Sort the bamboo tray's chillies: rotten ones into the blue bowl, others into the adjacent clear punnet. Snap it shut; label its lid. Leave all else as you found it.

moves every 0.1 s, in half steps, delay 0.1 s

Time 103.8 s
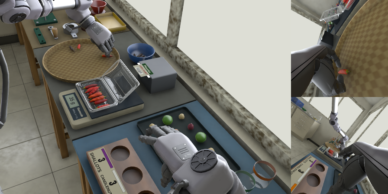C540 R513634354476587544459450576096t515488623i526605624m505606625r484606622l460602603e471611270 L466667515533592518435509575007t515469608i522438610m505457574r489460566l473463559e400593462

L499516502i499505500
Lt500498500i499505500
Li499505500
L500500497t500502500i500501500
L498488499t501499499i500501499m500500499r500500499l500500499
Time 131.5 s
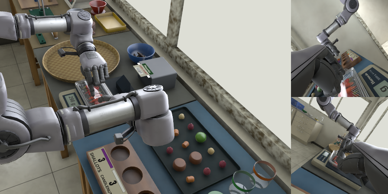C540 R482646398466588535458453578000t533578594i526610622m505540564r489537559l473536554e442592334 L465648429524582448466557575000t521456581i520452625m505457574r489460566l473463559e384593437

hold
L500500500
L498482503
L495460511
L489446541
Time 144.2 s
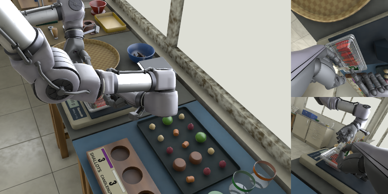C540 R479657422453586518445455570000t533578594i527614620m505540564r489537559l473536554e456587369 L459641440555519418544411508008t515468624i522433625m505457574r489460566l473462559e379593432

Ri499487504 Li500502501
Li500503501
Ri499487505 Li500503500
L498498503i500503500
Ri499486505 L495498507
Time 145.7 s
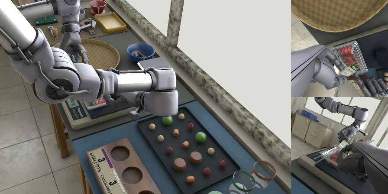C540 R479656422453586519445455570000t533578594i526609622m505540564r489537559l473536554e455588368 L454639449555519418544411509003t515468624i521444624m505457574r489460566l473462559e372594442

R491486506 L488484521i500498500
R490486515i499492502 L490482522i500498501
R491486523i499494502 L488484521i500497501
R491490523 L491486516
R496494512i501508498 Li500498500
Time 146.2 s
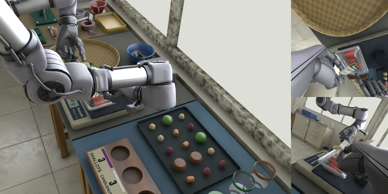C540 R478653425454587518445456571000t533578594i525595625m505540564r489537559l473536554e452588369 L451635454555519418544411508004t515468624i521441625m505457574r489460566l473462559e368594448

Ri501512497
R501500498i501511497 L500500500i500499500
Ri501509497
Li500499501
hold
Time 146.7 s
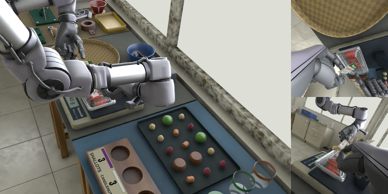C540 R477652426454587518445456571000t533578594i526608622m505540564r489537559l473536554e451588370 L451634455555519418544411509005t515468624i522439625m505457574r489460566l473462559e367593449

hold
hold
hold
Li500501500
R501498498 Lt500499500i500502499
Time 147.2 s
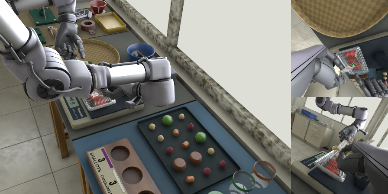C540 R477652426454587518445456571000t533578594i526610621m505540564r489537559l473536554e451588370 L451634455555519418544411509005t515468624i522438626m505457574r489460566l473462559e367593449

R503488492 Lt500495500
R506476485500498500500 Li500501500
R507470480 Lt500495500i500499500
R509468480499498502500 Lt500495500
R508468481499498502500 Lt500496500
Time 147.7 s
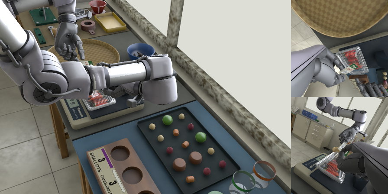C540 R478647423454587517444456570000t533578594i526610621m505540564r489537559l473536554e450589367 L451634455555519418544411509000t515462624i522440625m505457574r489460566l473462559e367593449

R508470481 Lt500495500
R505480489502498501500 Lt500498499i500502499
Lt500497498i499505499m500500497r500500498l500500498
Lr500500497
R500500500 Lt500497499i499504499m500500497r500500497l500500497
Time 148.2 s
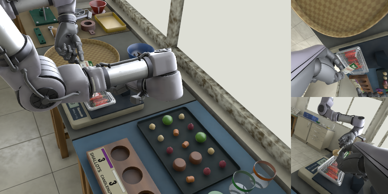C540 R480642420453587517443456569000t533578594i526610621m505540564r489537559l473536554e450590365 L451634455555519418544411509000t515457623i521443624m505457573r489460565l473462558e367593449

Lm500500497r500500497
Lt500500501i500501500m500500497r500500497l500500498
Lr500499498l500499498
hold
L501502498t501498500
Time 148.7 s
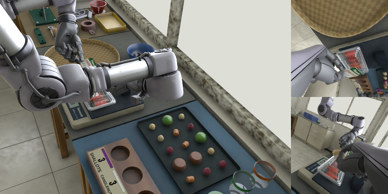C540 R480642420453587517443456569000t533578594i526610621m505540564r489537559l473536554e450590365 L451634455555519418544411509000t515457624i521444624m505457569r489460561l473462555e367593449

R497502505 L507508483503502502500i500501500
R494502508 L514516466505506503500t500498499
R495502511498500499500 L522522452507508505500i500502499
R495504511 L522524447508508506500i500503499
R494504513 L520522453
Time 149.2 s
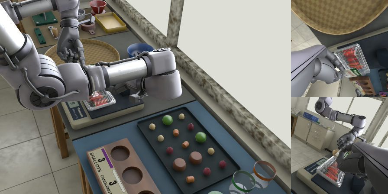C540 R479642422453587516443456570000t533578594i526610621m505540564r489537559l473536554e449590367 L454638448550524417546412503000t515456623i521444624m505457568r489459560l473461554e377593437

R493504510 L515520464503502502500i500502500
R494516508 L508514481
R498530503
R500538500
R500540500
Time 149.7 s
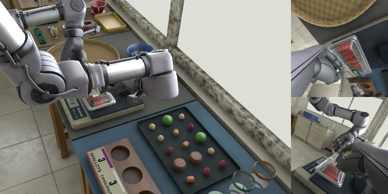C540 R477647424453587516443456570000t533578594i526610621m505540564r489537559l473536554e450589369 L457642441549526417548412500000t515456623i521445625m505457568r489459560l473461554e380593431

R501536498
R501528498
R500522500
R500520500
R500518500
